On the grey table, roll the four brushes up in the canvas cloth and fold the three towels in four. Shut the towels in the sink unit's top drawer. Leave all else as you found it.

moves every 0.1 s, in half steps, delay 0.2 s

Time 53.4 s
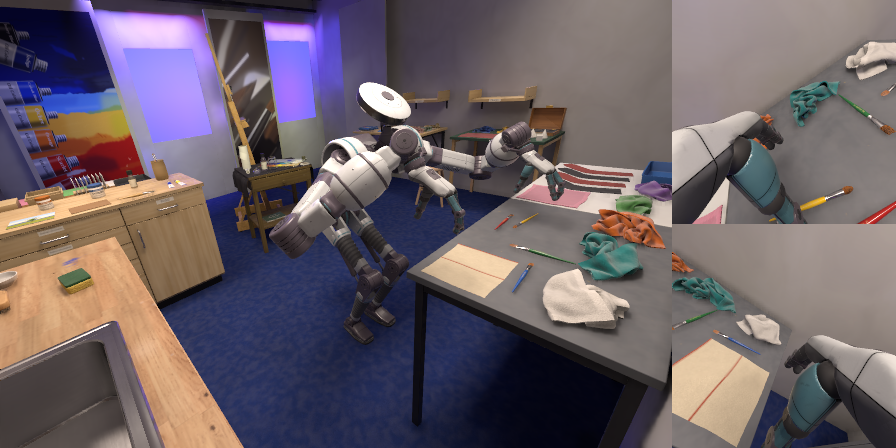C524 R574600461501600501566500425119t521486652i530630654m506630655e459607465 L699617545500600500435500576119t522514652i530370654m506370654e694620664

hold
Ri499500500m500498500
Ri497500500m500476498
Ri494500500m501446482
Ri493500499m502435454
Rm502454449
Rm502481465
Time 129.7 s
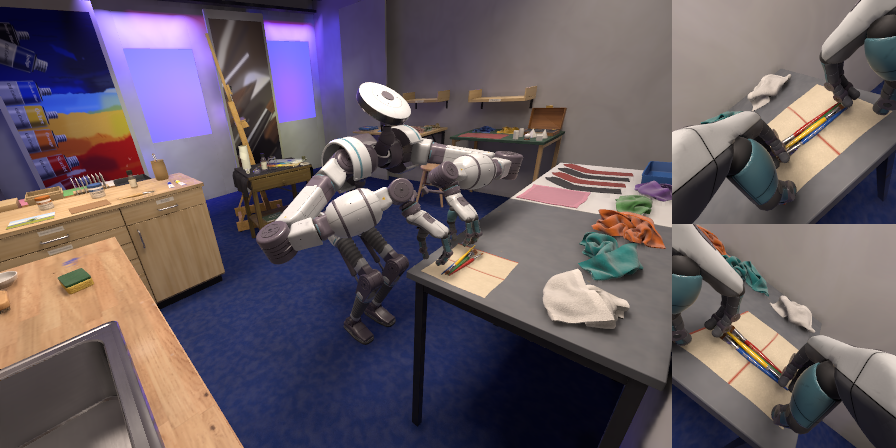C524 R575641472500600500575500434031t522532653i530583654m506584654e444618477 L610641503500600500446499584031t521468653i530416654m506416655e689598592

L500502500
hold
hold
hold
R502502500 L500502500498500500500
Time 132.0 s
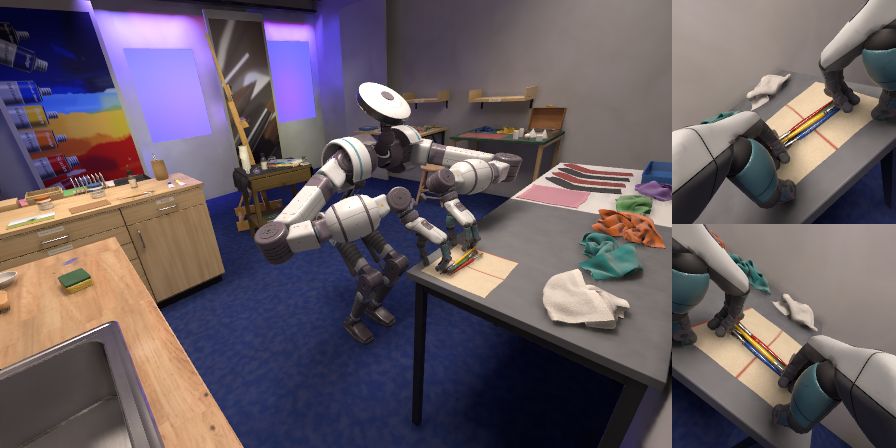C524 R576647474503600496575495434027t521533653i529581654m506581654e441619479 L610647503503600496446505584027t521467654i530419654m506419655e689601593

Ri500496500m500495500 Lt500493499i500505500m500505500
Rt500506500i500495500m500495500 Lt500491499i500505500m500505500
Rt500507499i500495500m500495500 Li500505500m500505500
Rt500508499i500495500m500495500 Lt500492499i500505500m500505500
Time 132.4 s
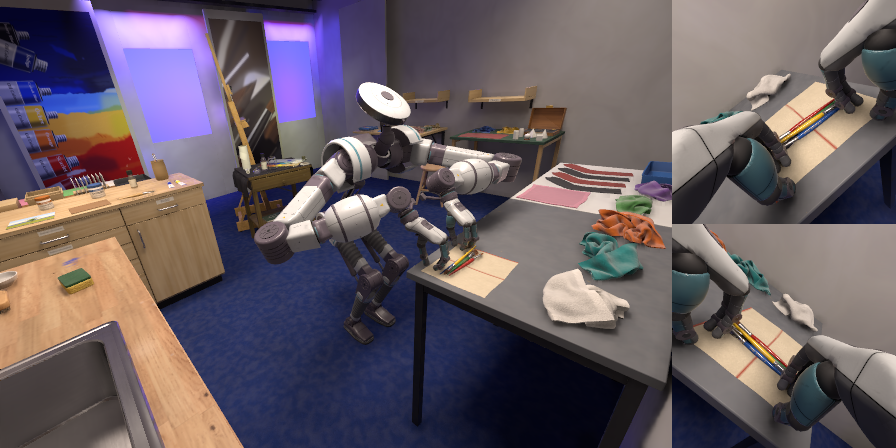C524 R575647474503600496575495434020t521535654i529576655m506575654e441619479 L609646503503600497446504584018t521464654i530425655m506426655e689601593

Rt500508499i500495500m500495500 Lt500492499i500505500m500506500
Ri500495500m500495500 Lt500492499i500505500m500506500
Rt501507500i500495500m500495500 Li500505500m500506500
Rt501507500i500495500 Lt501493500i500506500m500506500
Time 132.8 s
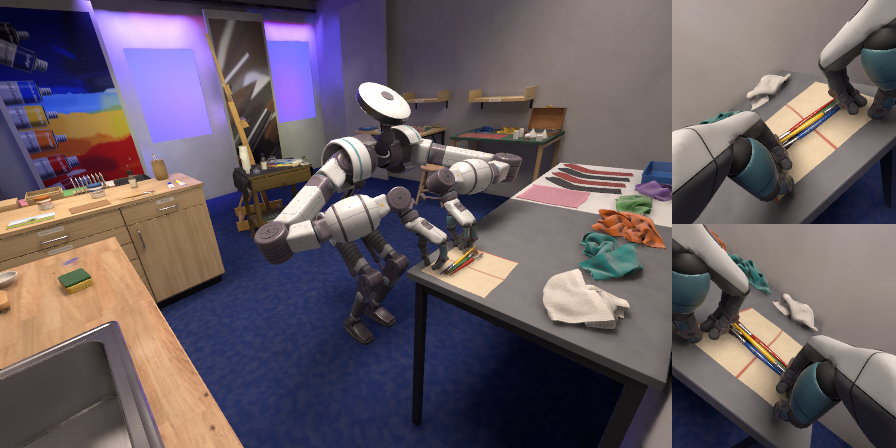C524 R575647474503600496575495434009t521540654i529570655m506569655e441619479 L609647503503600496446504584006t521458654i530431655m506433655e689601593

Rt501508499 Lt501493499i500506499
Rt501510499 Lt501493499
Rt501508498i500497499m500498499 Lt500491499
Rt502517494i500490496m500495497
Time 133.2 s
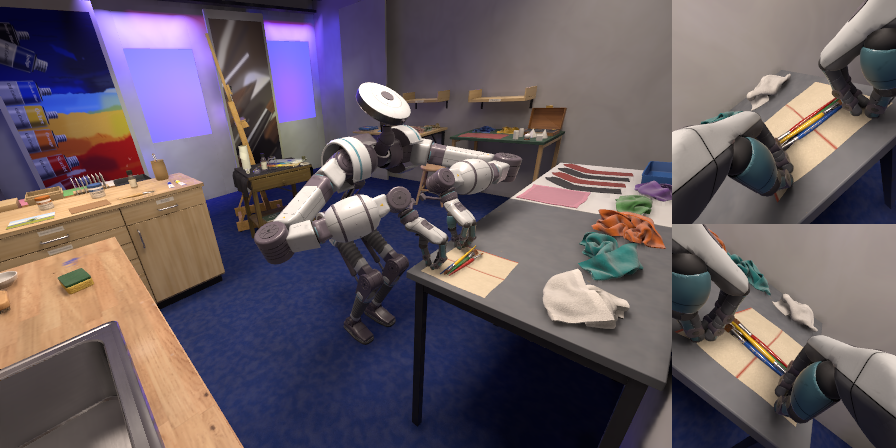C524 R575647474503600496575495434000t521545654i529564655m506565655e441619479 L609647503503600496446505584000t521453654i530438655m506439655e689601593

Rt503528488i499482492m501490495 Lt501495499i500501500
Rt504534484i499476489m501489495 Lt502486495i500508497m500503498
Lt503474490i499516494m501507496
Lt505463483i498523489m501511494
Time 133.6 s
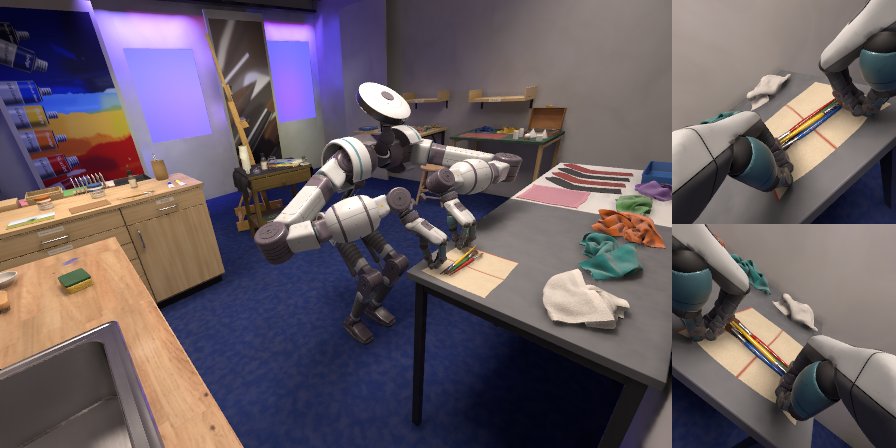C524 R576648474503600496575495434000t520551652i527563654m507559652e441619479 L609647503503600496446505584000t521451654i530437655m506440655e689601593

L502504498t505463482i498525488m501511494
R500502498t506533485
hold
Lm503508495
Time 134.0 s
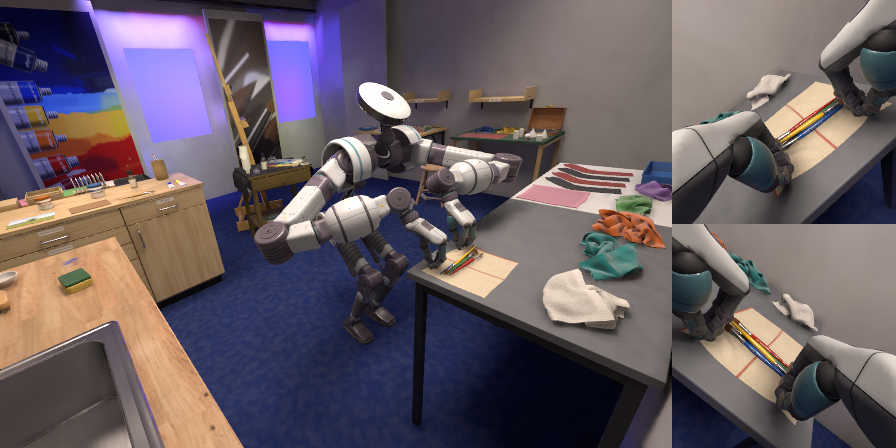C524 R576648473503600496575495434000t520551652i529562654m507559652e441619479 L610647503503600496446505584000t520448653i530438655m504443653e689601593

Rt505533484i499476488m500492496
hold
hold
hold
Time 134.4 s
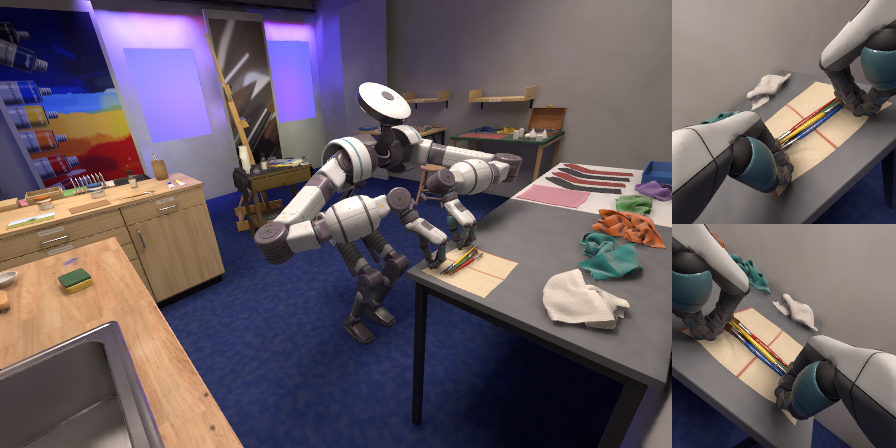C524 R576648474503600496575495434000t520552652i530562654m505558652e441619479 L610647503503600496446505584000t521448653i530438655m508441654e689601593

R500498498 L500500500
R502496496502500500500 L500498498
R502490496502500502500 L502492498502500502500
R502486496504500504500 L502486498504500504500
R502484498504500504500 L502482496506500504500
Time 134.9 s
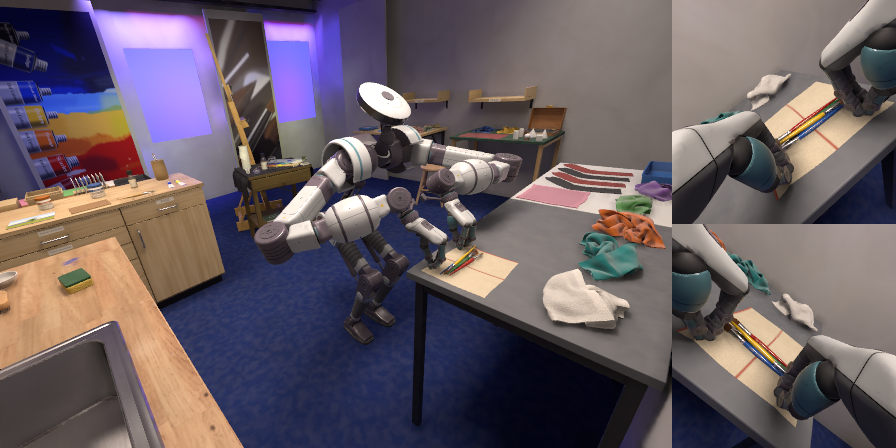C524 R576647473503600497575496434000t521552652i531562654m505558652e442619478 L610647502503600496446505584000t521448653i530438655m508441654e689601593

R504484496506500504500 L502482494506500504500
R504484494506500504500t502511496i499494497m501503500 L504484494506500504500t501500500i500498500m497494501
R504484494506500506500t501507497i499497498m500504501 L506486494506500506500
R505484492506500506500t501507497m500503501 L506486494506500506500
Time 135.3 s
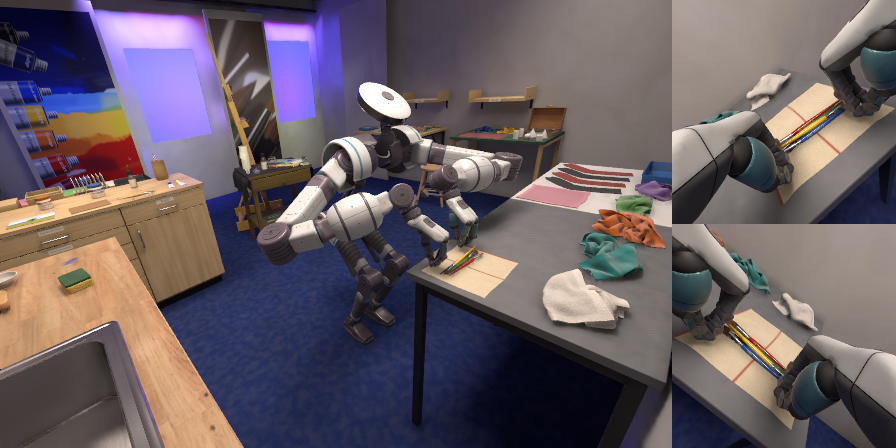C524 R576644473500600499575499434000t521552652i531562654m505558652e444619477 L610643502500600500446500584000t521448653i530438655m508441654e689599592

R506486494506500504500t500505497i500496498 L506486494506500504500t501491497i499506497m500501499
R506488494506500504500t500499500i500499500m500502501 L505488492506500504500i499507497
R504492494504500504500i501500500 L505490492t502492498i500506498
R504494494504500502500i500499500 L504494496504500502500t502495499i500504499m500501500
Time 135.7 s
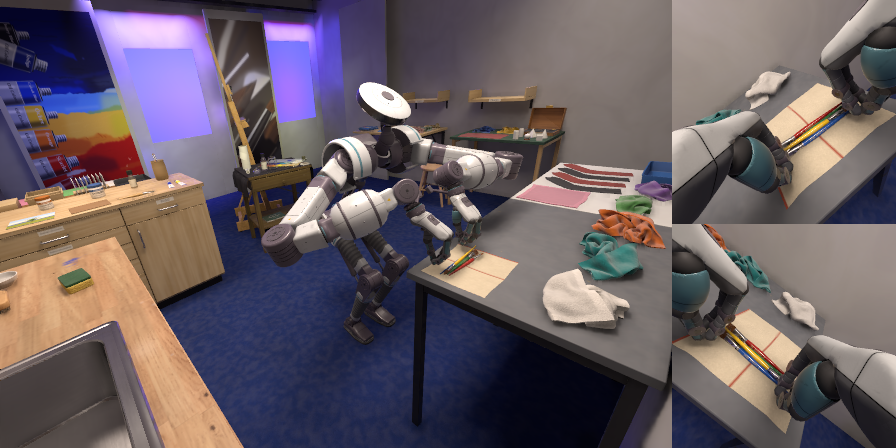C524 R577641472496600504575505434000t521551652i531564654m505561653e450620474 L611640501496600504446494584000t520448653i530435655m506436654e690598592

R502498496 L504496498t501500499i500501499m499500500
Rt502514495i499491496m501496498 Lt501500499i500501499m500499500
Rt503526489i498483492m501492496 Lm500500499
Rt504529486i498481490m501491495 Lt501497499i500502499
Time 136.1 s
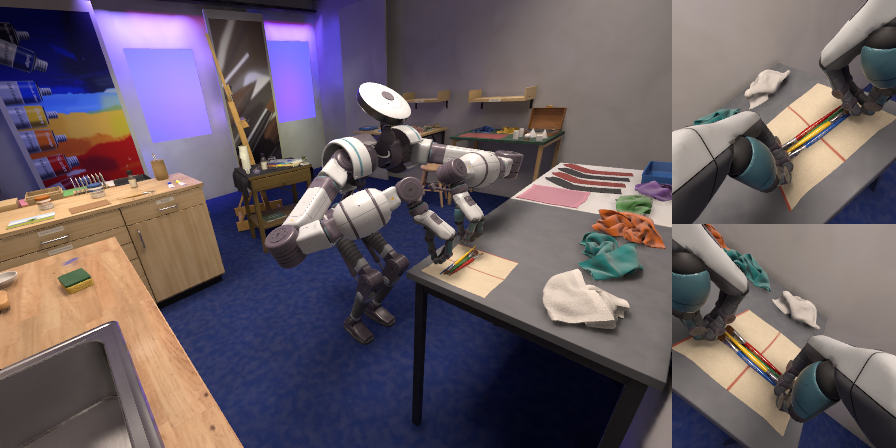C524 R578640471495600506575508434000t520549652i531564655m505563654e451620473 L612639500494600507446491584000t520448653i530435655m506436654e690597592

Rt503520491i498487494m500494497 Lm500501500
Rt503515493i500490495m500496498
R500500502t503505496i502497498m500503499 Lt501503500i500497501m500496501
R498500502t500488500i501513501m500511501 L498502502t501513501i500488501m500486501
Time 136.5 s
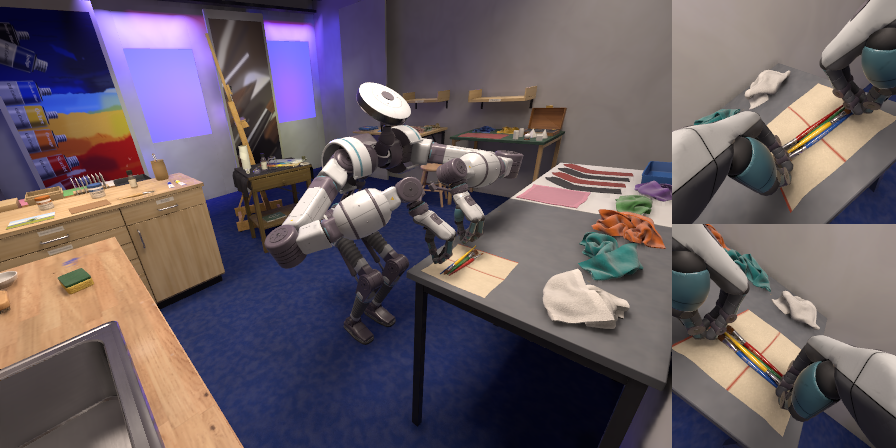C524 R578640471495600506575508434000t519554651i528564654m506561653e451620473 L612639500495600507446491584000t520449652i530435654m506436654e690597592

R496502504498500500500t499476502i502520503m499517502 L496504504498500500500t501519500i500484501m500481500e502496502
R493504508496500498500t499476503i502519502m500517502 L496506506496500498500t500516500i500485500
R493506510t500486502i499512501m500512501 L496506506496500496500
R493508510496500496500t501496501i498505499 L494508506496500496500t500503500i499497499
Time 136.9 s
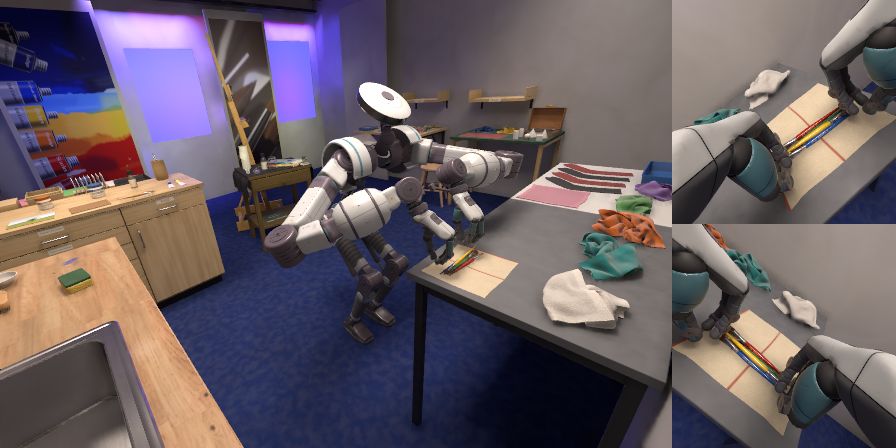C524 R577640471495600506575507434019t519538651i533579656m505575654e450620474 L612639500495600506446492584022t521463653i530421655m506421654e690597592

R496510506496500496500i498501499 L496508504496500498500
R496510506496500496500 L498510504496500498500
R498512504496500498500t501501500i499499500 L498512504496500498500
R498514502 L498514502
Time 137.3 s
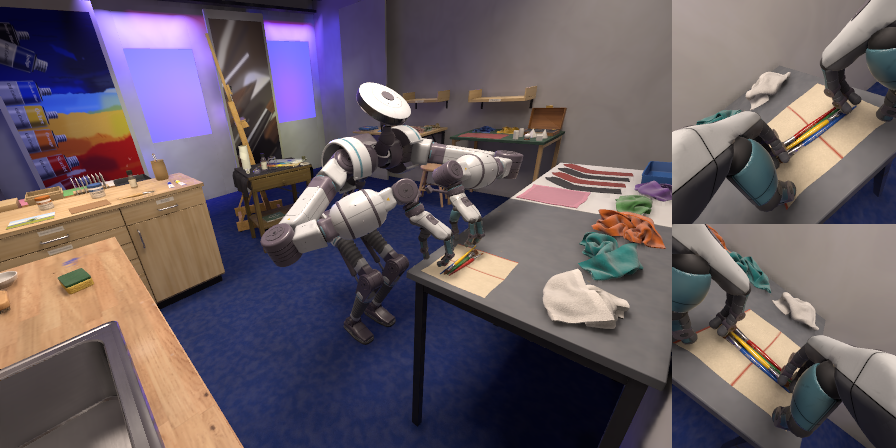C524 R576641473497600503575504434035t520530653i531586655m505584655e447619475 L611641501497600503446496584031t521468653i530416654m506417654e690598592

R498516500m501500500 L500514500500500498500
R500516500t501501501 L500514500
R500514500 L500516500
R500514500t501502501i499499500 L500516500
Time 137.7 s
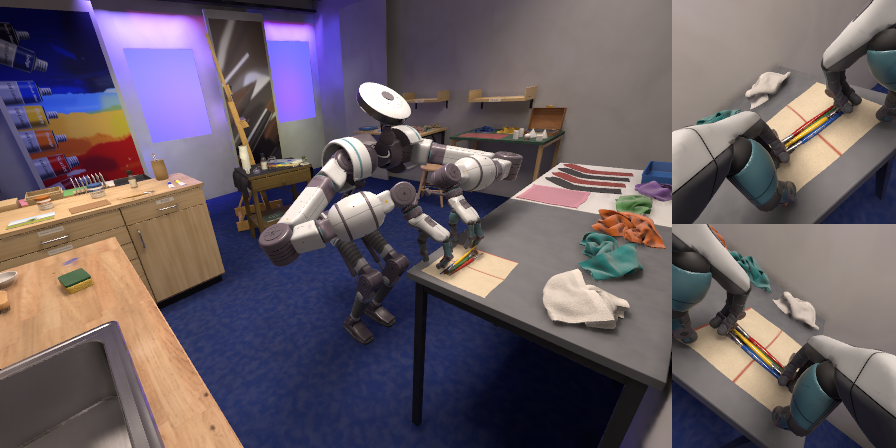C524 R576644473498600501575502434033t520531653i530585655m505584655e445619476 L611643502499600502446498584032t521468653i529416654m506417654e690599593

R500512500t500501500 L500514500
R500512500 L500510500
R500510500 L500508500
L500506500
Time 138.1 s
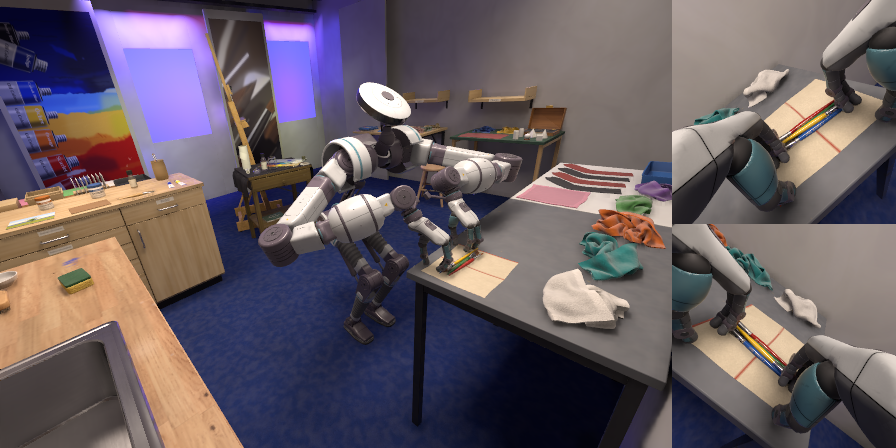C524 R576647473499600501575502434031t521532654i530584655m506584655e445620477 L611647502499600502446498584031t521468653i529416654m506417654e689601593

hold
hold
Rt500504500i500495500m500496500 Lt500497500i501502500m500503500
Rt500507500i500494500m500494500 Lt500493500i501505500m500506500
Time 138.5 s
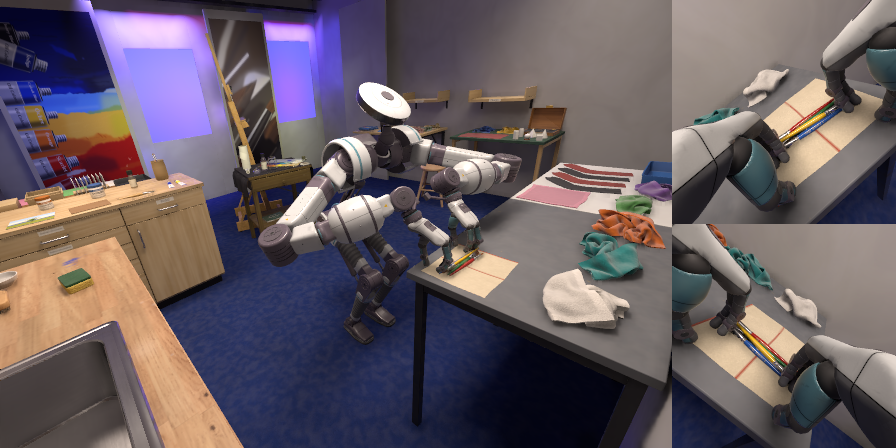C524 R576648473499600501575501434031t521532653i529584655m506584655e444620477 L611647502499600501446498584031t521468653i529417654m506417654e689602593

Rt500507500i500493500m500494500 Lt500490500i500508500
R498508500t500505500i500492499m500494500 Lt500497500i500509500m500505500
Rt500504500i500491499m500495500 Lt500497500i500505500m500505500
Rt501506499i500490498m500497499 Lt500498500i500506499
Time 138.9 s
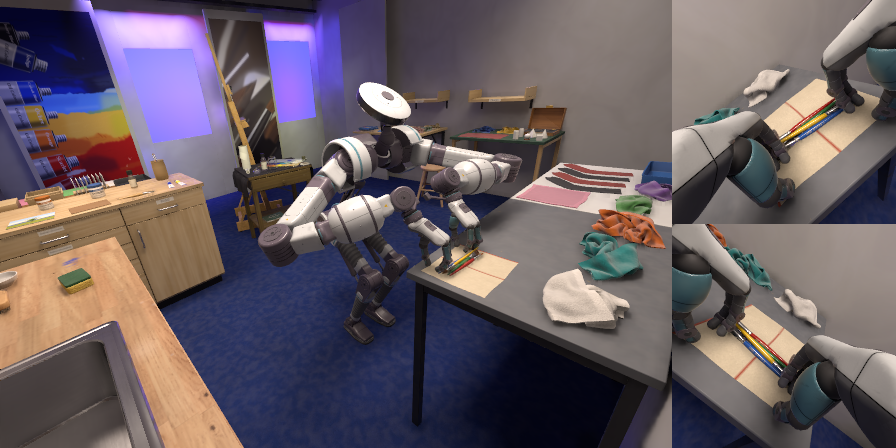C524 R576647473499600501575501434022t521538653i529582656m506578655e444620477 L611647501499600501446499584021t521462653i530419655m506422654e689602593

Rt502518494i500482495m500494497
Rt503526490i500478492m500491496 Lt500499500i500504499
Rt501516494i500487495m500494498 Lt501492498i500508498m500503499
Rt500506498i500494498m500499500 Lt502484495i500513496m500506498
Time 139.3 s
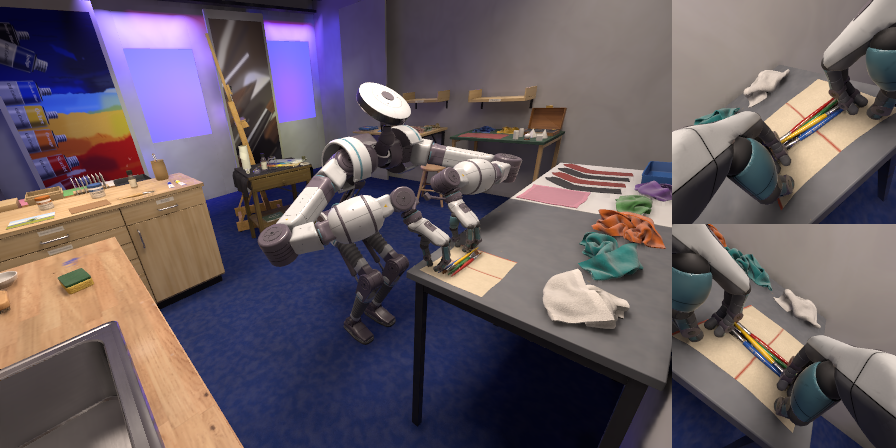C524 R576648473499600501575501434005t522547652i530573654m506572654e444620478 L611647501499600501446499584014t521459653i530423655m506426654e689602593

R500502500500500500500t499488504i500506502m500507503 Lt502483494i499513496m500506498
Ri500507503 Lt501490497
Ri499508503 Lt499510504i500494503m500495502
Rt500494502i499508502 Li501492503
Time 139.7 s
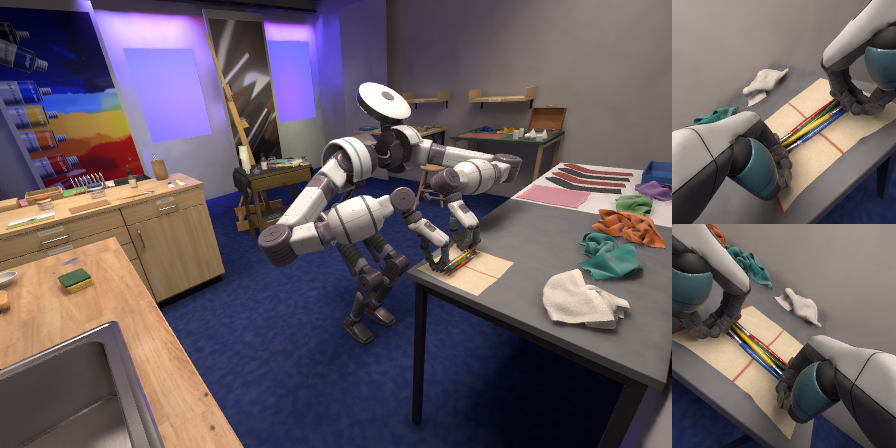C524 R576648473499600501575501434000t522550651i530568653m506571653e444620478 L611647502499600501446498584000t522447649i530433652m506432652e689602593

Rt500495502i500508502 Li501491503
Rt500496501 L502504498500500500500
Rt500496501 Lt500503500i500493502
Rt500495501i500506501 Lt500503500i500492502m500499500
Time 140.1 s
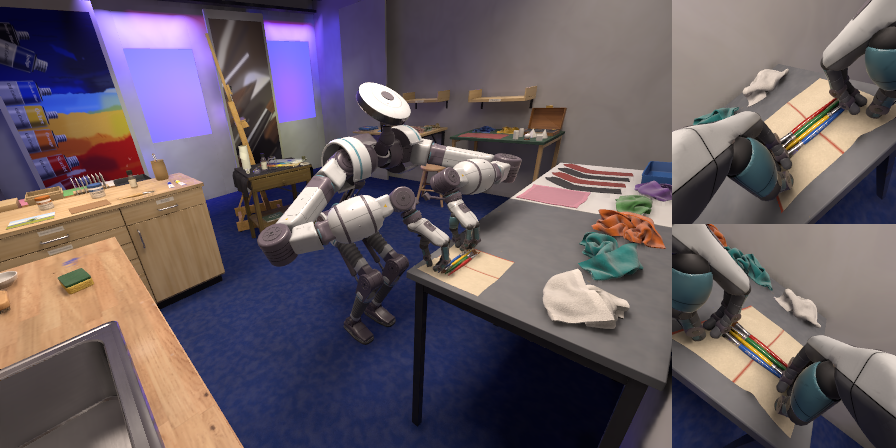C524 R576648473499600501575501434009t521544653i529573655m506573654e444620478 L610647502499600501446498584007t521456653i530429654m506427654e689602593

R500506500t500491501i500510501m500504500 L500504500t500506500i500488502m500495500
R500506502t500486500i500514500m500508500 Lt500507500i500484501m500492500
R498506504t500481500i500517500m500510500 L500506502t500509500i500480500m500490500
R496506504t500480500i500518500m500510501 L498506504t500509500i500479500m500490500
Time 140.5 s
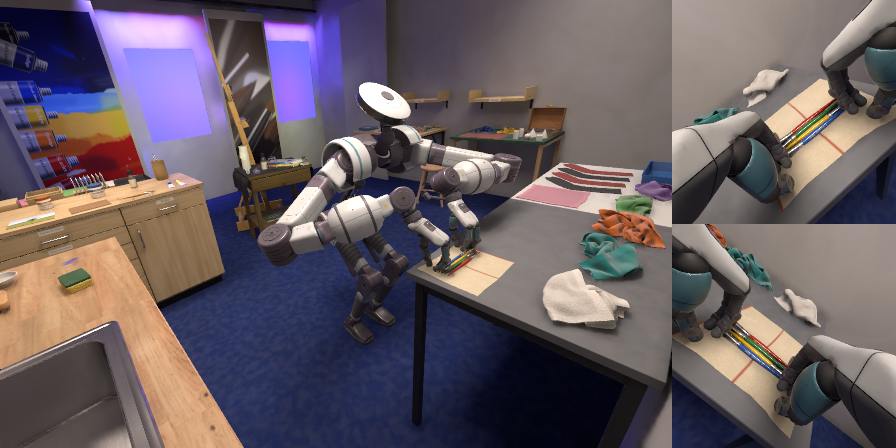C524 R576648473499600501575501434015t522541653i529577655m506576654e444620478 L610647502499600501446498584016t521461653i530425655m506424654e689602593

R494506506t500484500i500515500m500508501 L495506508i500483500m500492500
R492506505t500490500 L495506508m500496500e500496500
R494506506t500499500i500507500m500501500 L495506508m500499500
R494506506t501516499i500493500m500495499 L496506506i500498501
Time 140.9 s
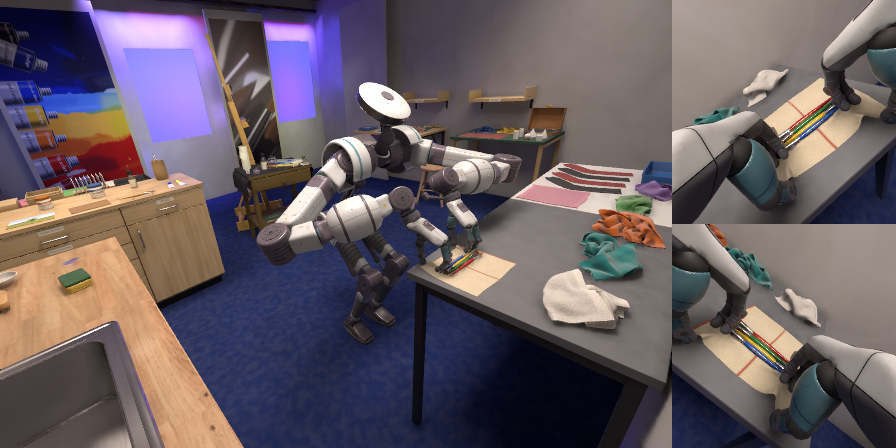C524 R575648474499600501575501434050t522521653i529595654m506586654e442619478 L609647503499600501446499584040t521470653i530406654m506412654e689602593

Rt502530495i500482498m500490498 L498506506i500502501m500502500
R496506502t503541489i500475495m500487496 L498506506i500504501
Rt502529491i500481496m500491497 Li500508500
Rt498482505i500506502m500509502 Li500510500
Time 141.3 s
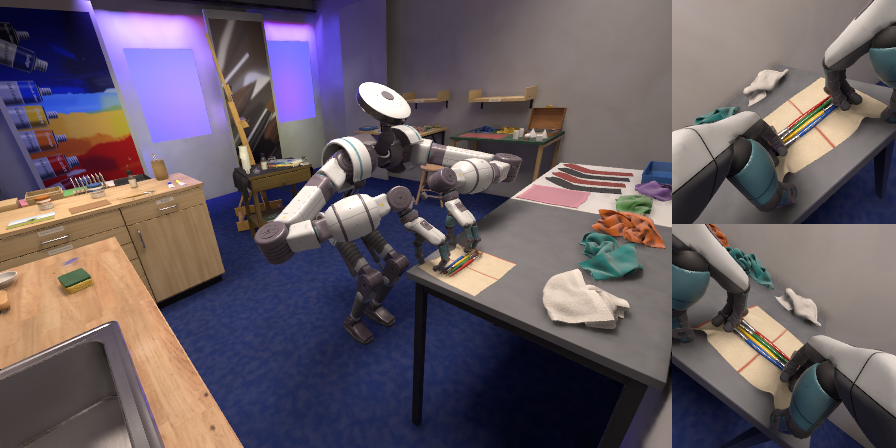C524 R573648475499600501575501434033t522533652i529590654m506583654e441618479 L609647504499600500446499584044t521471653i530401655m506412654e689601593

Li500512499
Ri500513504 Li500513499
Rt499489502i500509502m500505502 Li500512499
R500506500498500500500t500492501i501506502 L500508502500500500500i500510499
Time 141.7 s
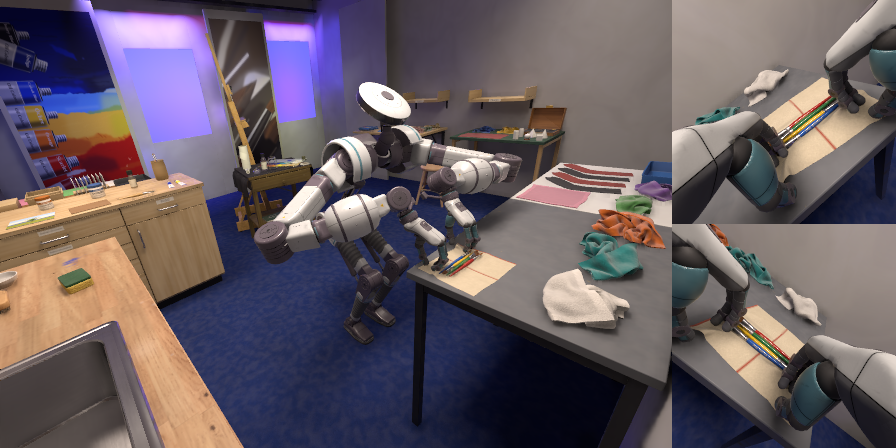C524 R573648475499600501575501434023t522539651i529582653m506584653e441618479 L609647505499600500446500584041t521471653i530406655m506413654e689601593

R500508502496500498500t500493501i501506501m500501500 L498508502498500498500
Rt500493501 L498508502
Rm500499500 L500508500500500498500i501500500
Rt500493501i500498500 Li500496500
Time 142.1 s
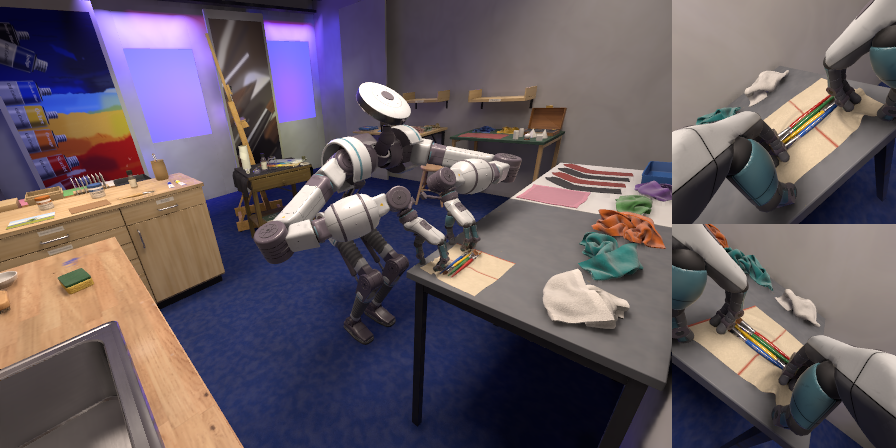C524 R573648475500600499575499434037t521531653i530589655m506588655e440618479 L609647505500600499446501584034t521470653i530418654m506413654e689602593

Rt500493501i499496499 Lt500502501i500495501
Rt500492502
Rt500499501i500496500m500497500 Lt500499500i500503500m500502500
R500510500t500504500i500494500m500493499 L502508496t500495500i500507500m500506500
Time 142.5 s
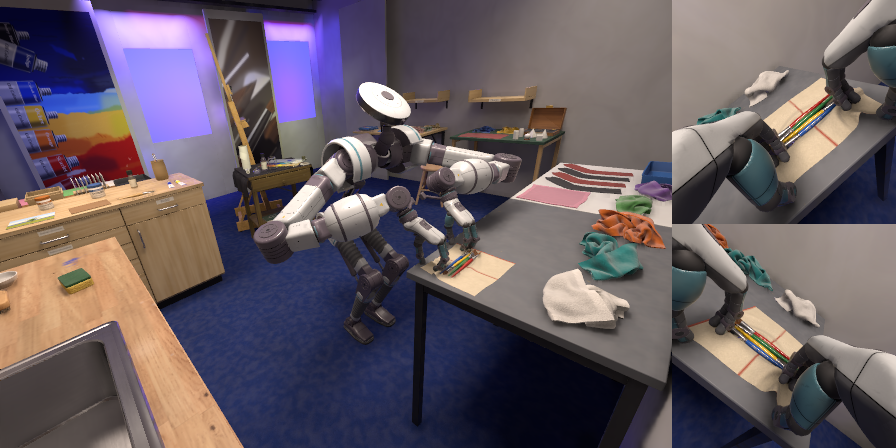C524 R573648475500600499575499434036t521531653i530588655m506587655e441618479 L609647505500600499446501584035t521469653i530415655m506413654e689602593

R502510498t500507500i500491500m500490500 Lt500492500i500510500m500509500
R504510494498500498500t501510500i500490500m500490500 L504508494t500488500i500505500m500510500
R509510493t501510500i500495500m500495500 L507510490i500505500m500504501
R511510489t501507500i500495500m500496500 L509510487t501492499i500504500m500505500
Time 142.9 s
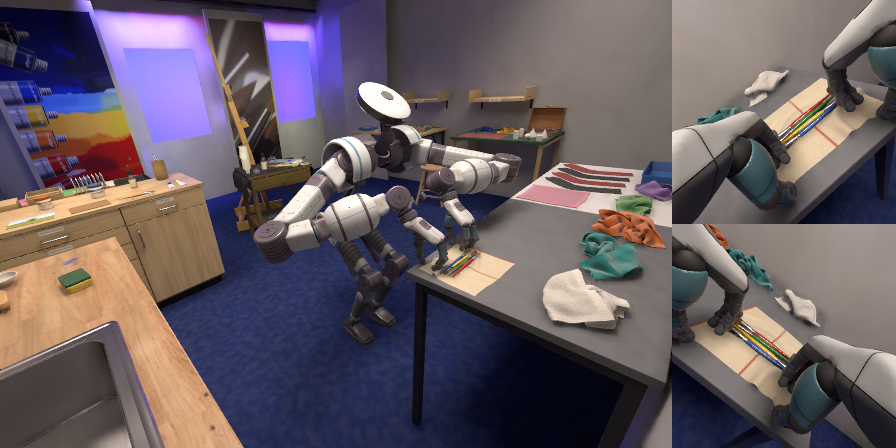C524 R573647476500600500575500434026t521533653i530580655m506578655e441618479 L608647505500600499446501584026t521468654i530422655m506421654e689602593

R511512489t501509499 L511510485t501491498i500503499m500502499
R511512489t501511497i500496499m500498499 L511510487t502478494i500511497m500506498
R509512491t502520495i500492497m500496498 L509510489t503473492i500513495m500507497
R507512492t500510498i500501500m500501500 Lt502481494i499509497m500505498
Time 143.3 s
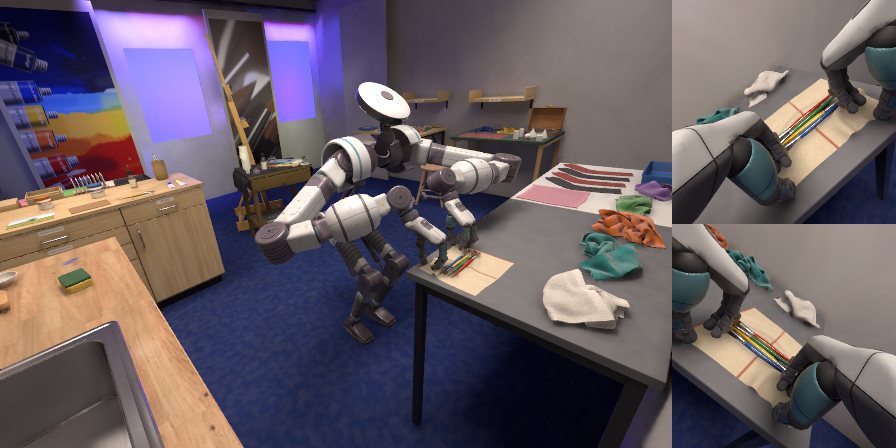C524 R574647475500600499575499434020t521533655i530574655m506573655e442619478 L609647504500600500446500584019t521465654i530426655m506426654e689602593

R504510496t500506500i500503501m500501501 L502504494t501494498
Rt500502500i500502501m500501501 Lt501497500i500502500m500500501
Rt501507498i500495499m500497499 Lt501499500i500501500m500499501
Rt501509497i500493498m500495498 L502504498t501501500i500500501m500499501
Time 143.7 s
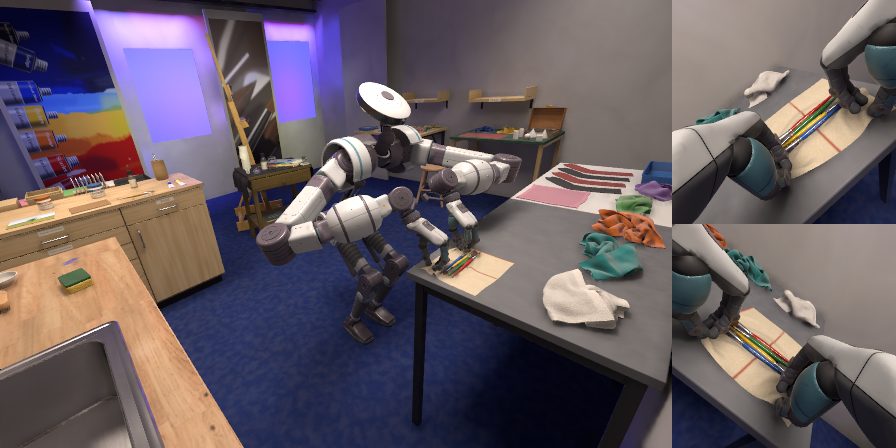C524 R575648474501600499575499434009t521543653i530573654m506573654e443620478 L610648502501600499446501584000t521448650i529434652m506432652e689602593

Rt501506498i500496499m500497499 Lt501502501i500499501m500499501
Rt501506499i500498500 Lt501499500i500501500m500500501
Rt502515495i500493497m500496499 Lt502488496i500507497m500504499
Rt503526489i499485493m500492497 Lt504476490i499515493m501508496
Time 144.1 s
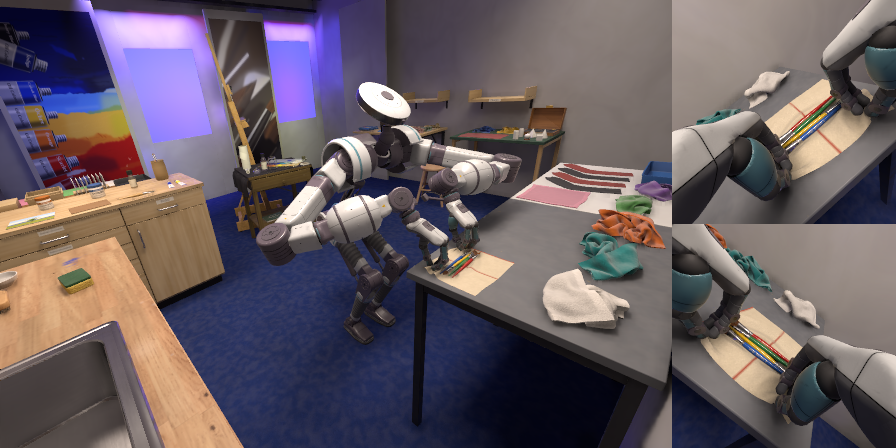C524 R575648474501600499575499434000t522548652i530567653m506569653e443620478 L610647502501600499446501584000t521449651i530434653m506431653e689602593

Rt504529487i499482492m500491496 Lt504473488i499517492m501509496
Li500517492
Ri500481492m501494498 Li501518492
Rt505527487i500480491 Lt506476488m500505498
